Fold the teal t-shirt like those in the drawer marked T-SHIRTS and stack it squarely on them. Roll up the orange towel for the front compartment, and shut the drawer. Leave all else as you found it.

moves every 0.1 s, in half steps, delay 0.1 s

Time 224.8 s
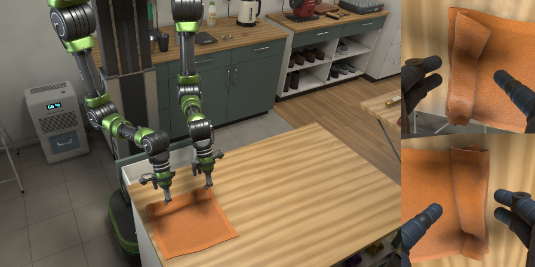C538 R469742458492598516456482588059t500461645i512537647m488538647e404697524 L506742478492598516545517412059t500539646i512462647m488462647e491696569

R499552502e500554500 L499552502e501554498
R499548502e501554498 L499550502e501554498
R499538502e504554497 L499540502e500554496
R499522502
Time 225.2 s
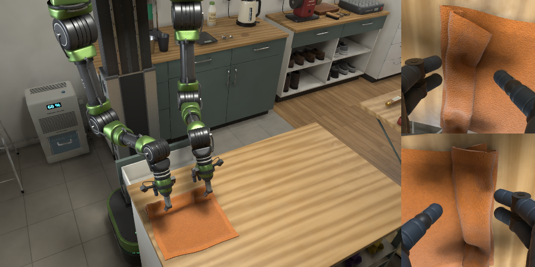C538 R469751458492598516456482588059t500461645i512537647m488538647e404706525 L506751478492598516545517412059t500539646i512462647m488462647e491706569

hold
hold
hold
R500516500t500501500i500499500m500499500 L502514501502502501500t500499500i500501500m500501500
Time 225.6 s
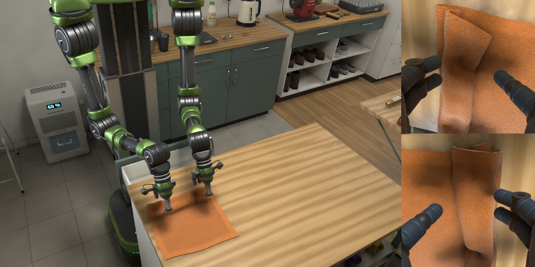C538 R469754458492598516456482588059t500461645i512537647m488538647e404710524 L507754478492598516545517412059t500539646i512462647m488462647e491710569

R503528499502498501500t500506500i500496500m500496500 L504528500t500494499i500504499m500504499
R504538497504498502500t500503500i500497500m500497500 L507538499504500502500t500497500i500503500m500503500
R503538499505500503500t500509499i500493499m500493499 L508538502504500502500t500491498i500507499m500507499
R501536498t500501500i500498500m500497500 L506534501505500503500t500499500i500502500m500502500
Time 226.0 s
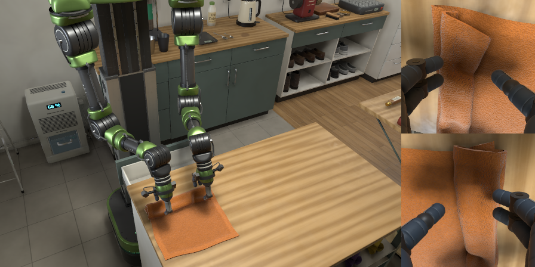C538 R469757458491598517456481588053t500465645i512535647m488535647e404710524 L507757478492598517544519412053t500535645i512465646m488465646e491710568

R500532500504500502500t500507499i500494499m500494499 L505532503t500492499i500506500m500506500
R499528502504500502500t500499501i500499501m500499501 L504528502505500503500t500501501i500501501m500501501
R501524503504500502500i500500501 L501526503t500494500i500504500m500504500
R501522503504500502500t500498501i500500501m500500501 L499522502t500502501i500500501m500500501
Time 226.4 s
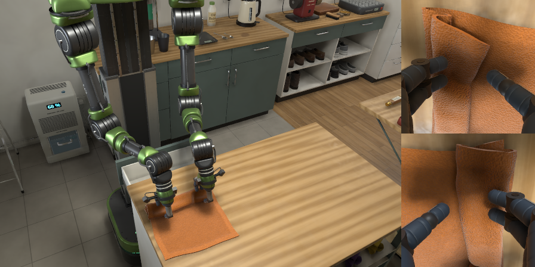C538 R469763458490598519456478587043t500470645i512530646m488530646e405710523 L508763478490598520544522413043t500530645i512469646m488469646e491710567

R499518502t500501500i500499500m500499500 L499518502502500501500t500500501i500501500
R499516502t500501500 L498514504t500502500m500500501
R498512504 L498512504t500501500m500501500
hold
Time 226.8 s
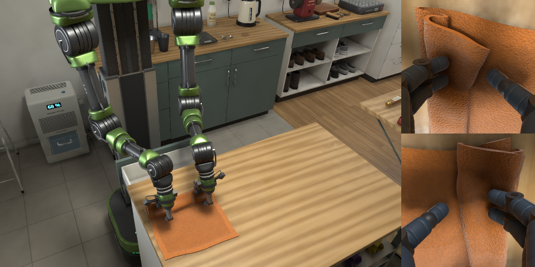C538 R469767458489597521456476587045t500469646i512531647m488531647e406709522 L508766478489597521544524413043t500530646i512470647m488469647e492710566

hold
Rm500499500
Lm500500499
hold
Ri500499500
R499500502502500501500t500505499i500496499m500496499 L499500502502500501500t500496499i500503499m500504499
R498500504505500503500t500514496i500489497m500489497 L498500504505500503500t500486497i500511498m500511498
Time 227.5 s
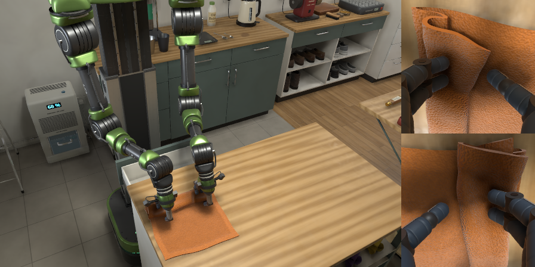C538 R469767458489597521456476587044t500469646i512530647m488530647e406710522 L508767478489597521543524413043t500531645i512470647m488470646e492710567

R497500505507500504500t500524492i500481495m500481495 L497500505507500504500t500476491i500519495m500519495
R497500505509500505500t500530487i500475492m500475492 L497500505509500505500t500469486i500525492m500525492
R497500505511500505500t500523489i500479493m500479493 L497500505509500505500t500477489i500521493m500521493
R496500507511500505500t500511497i500488497m500489497 L496498507511500505500t500491498i500511498m500511498
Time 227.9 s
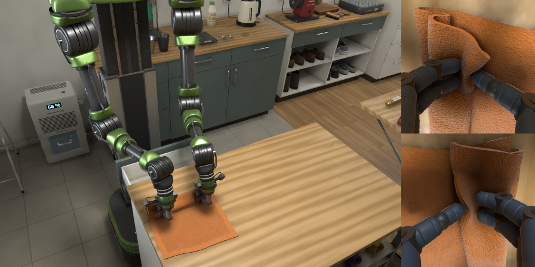C538 R469768459487596524457473586005t500491638i512513642m488513642e407709521 L508768478488596525543528414004t500508638i512487642m488487642e492709565

R496500507511500505500t500506499i500493499m500493499 L496498507511500505500t500493499i500508498m500508499
R496498507509500505500t500498503i500500501m500500501 L496498507511500505500t500501503i500501501m500500502
R497500505509500505500t500490506i500506503m500505503 L497500505509500505500t500515507i500491503m500490504
R497500505511500505500t500487506i500508503m500508503 L497500505511500505500t500517508i500490504m500489504
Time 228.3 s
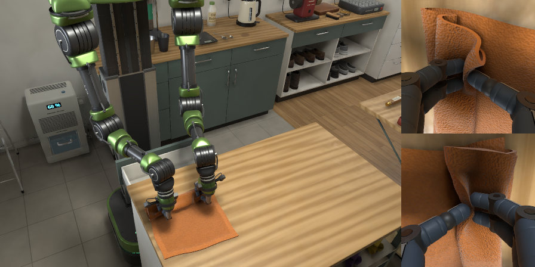C538 R468768460485594530458466584001t500493639i512511643m488511643e408708519 L507768479485594530542534416003t500508640i512488644m488488644e493708562

R497500505511500505500t500490505i500506503m500505503 L497500505511500505500t500510505i500495502m500495502
R497498505511500505500t500496502 L497500505511500505500t500500501
R496498507509500505500t500503499i500498500m500498500 L498500508509500505500t500488495i500509497m500510497
R496498507t500516494i500488496m500488496 L498498508t500477489i500517493m500518493
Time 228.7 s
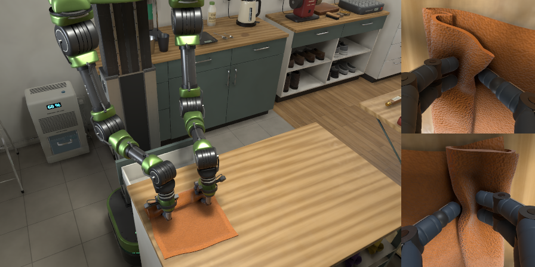C538 R468768460482592536459460582018t500482645i512517646m488517646e410707517 L507767480482592536541540418022t500520646i512481647m488481647e493707559

R495496506t500526486i500479491m500480491 L496496507t500470483i500524489m500525489
R497494505502500501500t500528484i500477489m500477489 L497492505502500501500t500476486i500520491m500520491
R497492505498500499500i500481491 L496494507498500499500t500478487
R497492505495500497500 L497492505495500497500
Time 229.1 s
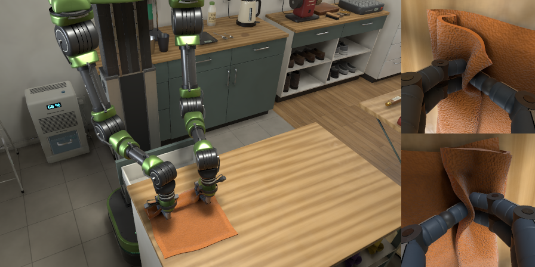C538 R467767461480590538459457581001t500492642i512509643m488511644e411707516 L507767481481590538540543419001t500509641i512491643m488490644e494707559

R496492507491500495500 L496494507491500495500m500519491
R496492507488500494500 L497492505488500494500t500477487
R496494507488500494500 L497492505488500494500
R497494505486500493500 L497492505486500493500
